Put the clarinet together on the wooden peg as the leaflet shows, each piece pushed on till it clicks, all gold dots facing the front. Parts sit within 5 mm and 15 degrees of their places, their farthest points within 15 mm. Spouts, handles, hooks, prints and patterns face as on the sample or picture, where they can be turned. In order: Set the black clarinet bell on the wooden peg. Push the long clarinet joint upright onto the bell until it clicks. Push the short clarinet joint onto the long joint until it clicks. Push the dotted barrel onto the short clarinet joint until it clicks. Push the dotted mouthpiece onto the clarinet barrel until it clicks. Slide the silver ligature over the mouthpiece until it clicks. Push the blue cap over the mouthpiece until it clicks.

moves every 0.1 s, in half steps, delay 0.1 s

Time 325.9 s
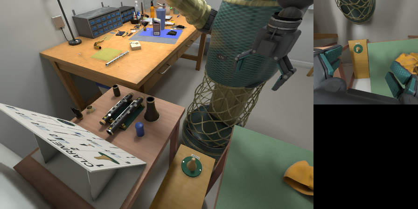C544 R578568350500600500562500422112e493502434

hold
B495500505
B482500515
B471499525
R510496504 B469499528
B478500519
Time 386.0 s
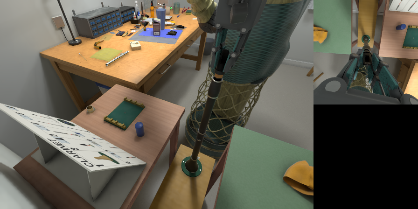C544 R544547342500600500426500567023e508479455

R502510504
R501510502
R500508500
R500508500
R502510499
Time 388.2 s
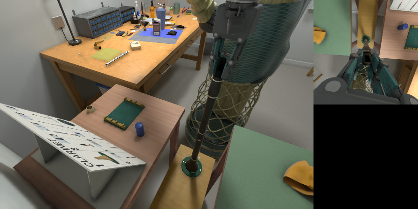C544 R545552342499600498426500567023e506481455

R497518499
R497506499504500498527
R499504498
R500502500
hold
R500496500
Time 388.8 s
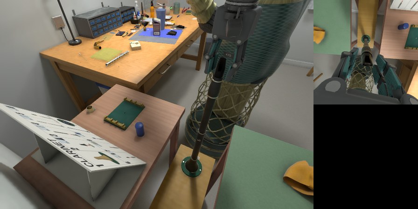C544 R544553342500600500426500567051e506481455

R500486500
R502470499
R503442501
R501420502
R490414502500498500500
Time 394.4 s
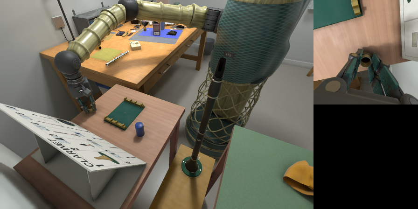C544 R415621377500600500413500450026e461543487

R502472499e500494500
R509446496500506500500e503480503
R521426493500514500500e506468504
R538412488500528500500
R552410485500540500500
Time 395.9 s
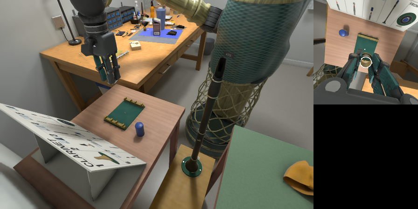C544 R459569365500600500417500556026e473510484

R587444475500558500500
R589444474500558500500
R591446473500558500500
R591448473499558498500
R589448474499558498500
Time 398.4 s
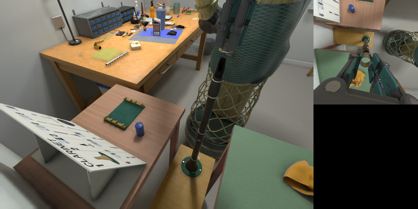C544 R543532340500600500564500576026e526464458

R498530496
R500536500
R501538502
R503536503497500499500
R503534503
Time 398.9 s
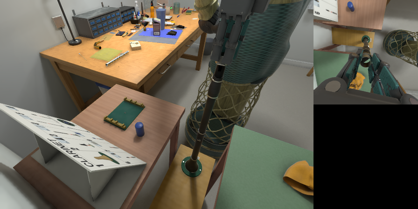C544 R543542340500600500564500577026e524466457

R501532502
R500526500
R500520500e491508495
R501518502e493506494
R501516502e496504495
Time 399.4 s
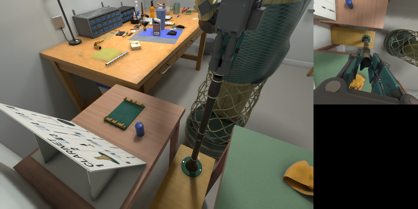C544 R543549340500600500564500576026e522468456

R502514499e498504496
R502514499e498504496
Re498504496
hold
R499514498
hold
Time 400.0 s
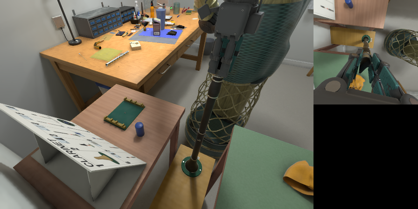C544 R543550341500600499564500576026e522468456

hold
R499518498
R499522498
R499526498
R499530498
R499534498
R499538498
R498542496
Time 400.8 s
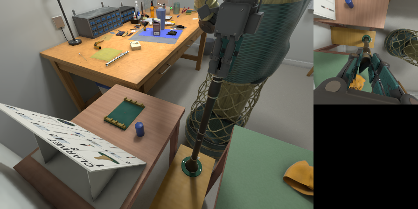C544 R543551341500600499564501576026e521468456

R498544496
hold
R499538498
hold
hold
R499522498
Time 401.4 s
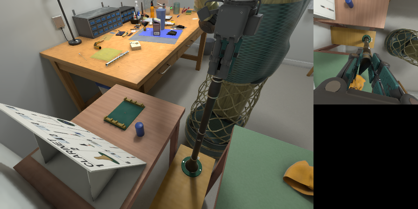C544 R543551340500600499565501576026e521469456

R499506498503500501529
R499502498
hold
hold
R498498501
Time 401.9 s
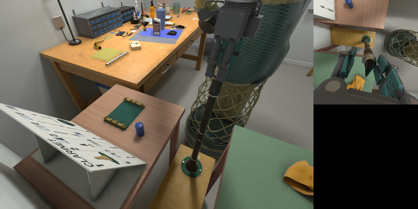C544 R543552340500600500565500576055e522469455

R500488500
R500474500
R500448500500498500500
R496430500500494500500
R485424500500488500500
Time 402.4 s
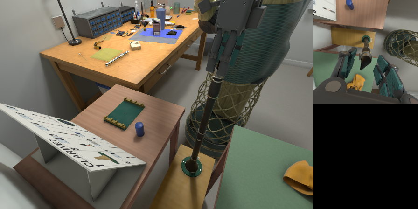C544 R543546340500600500564500577055e523467457

R475430502500486500500
R460456502500486500500
R449488502502486499500
R437524500502484499500
R428550499500482500500
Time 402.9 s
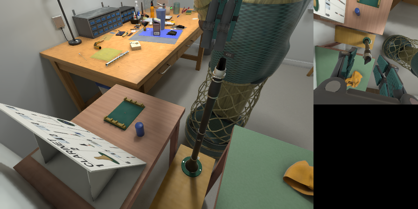C544 R534531341500600500554500584055e520468459

R427568502500480500500
R430576503500480500500
R434580502501478502500
R438582502499478503500
R441584503498478501500
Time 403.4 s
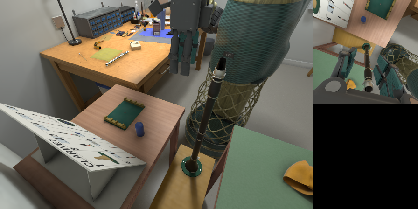C544 R515549341500600500538500593055e507478459

R441584503500480500500
R440584501500484500500
R442584500500490500500
R442584502
R441584503
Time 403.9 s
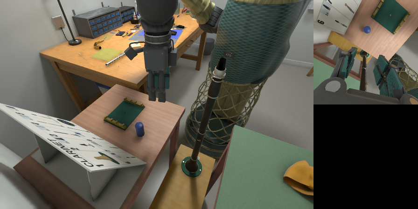C544 R499572341501600500522500598055e495491459

R442584500
R444584501499498503500
R451580501
R458568502
R472550501
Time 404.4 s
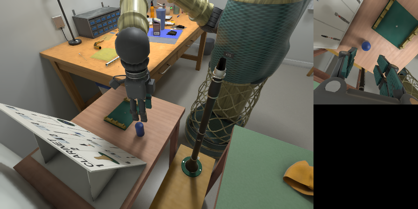C544 R484595342500600500521500598055e487503456

R489532500
R500514500
R502504499500500500500
R500500500
hold
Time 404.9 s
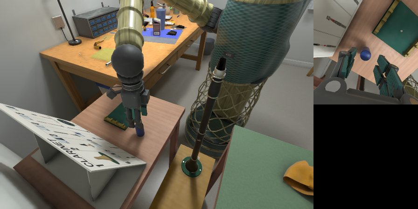C544 R480603342500600500521500598055e485507455

hold
hold
R500508500
R500522500
R499540498
R499552498
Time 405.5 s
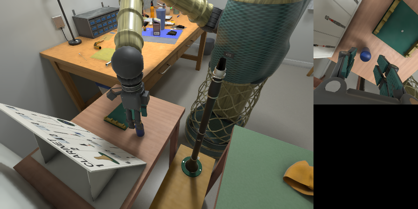C544 R480605342500600500521500598055e485508455

R500550500
R501540502
R500528500
R502518499
R502510499
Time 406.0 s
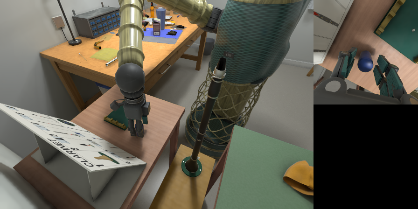C544 R479617342500600500521500598055e483513452

hold
hold
R500498500500500500460
R500500500500500500460
R500500500500500500460
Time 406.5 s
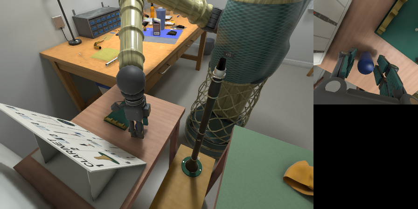C544 R480618341500600500521500598053e483514452

R500500500500500500466
hold
hold
hold
hold
R500486500
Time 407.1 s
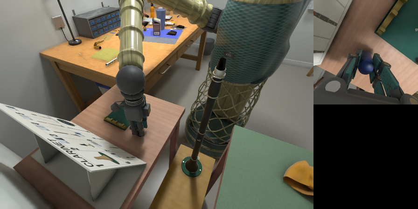C544 R479618341500600500521500598029e483514452

R502470499
R503442501
R504420500
R508402499
R513396499
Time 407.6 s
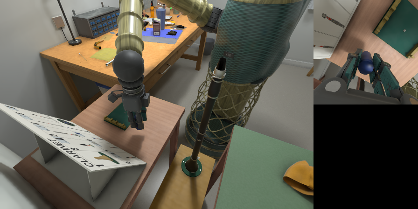C544 R480604342500600500521500598029e484509455

R519392499
R526394500
R532396500
R536398498
R543400499
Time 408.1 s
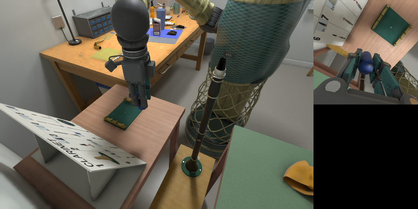C544 R486575341500600499521501598029e490496459

R551404498
R559408497
R566412497
R573418498
R575424499
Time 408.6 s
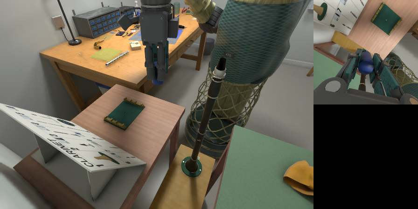C544 R502550341500600500521500598029e499484461

R582430499
R585432497
R590436497
R590440497
R588450498
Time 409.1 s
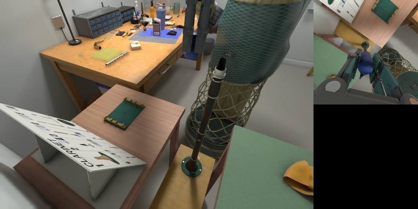C544 R525532341500600500521500598029e511474460

R586460499
R571484499
R551508498
R525524498
R506526500
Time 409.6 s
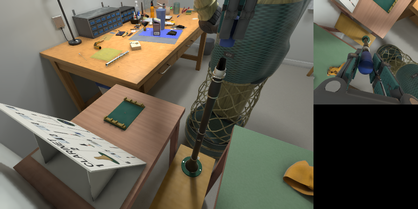C544 R543527340499600500521500598029e520468458

R501518502
hold
hold
hold
R499510498
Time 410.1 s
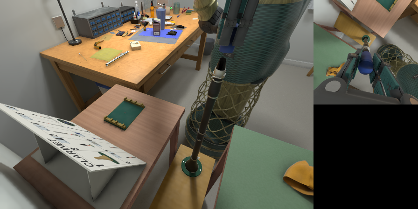C544 R543530341500600500521500598029e520468458

R498522496
R498534496
R500540500
R501536502
R501526502
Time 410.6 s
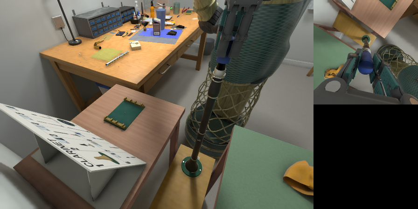C544 R543538340500600500521500598030e518470457

R503514501
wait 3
R500500500
hold
hold
R498500501
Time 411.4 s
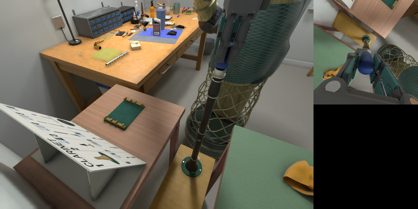C544 R543540340500600500521500598031e518471457

hold
R500500500
hold
R502500499
R502504499e493506499
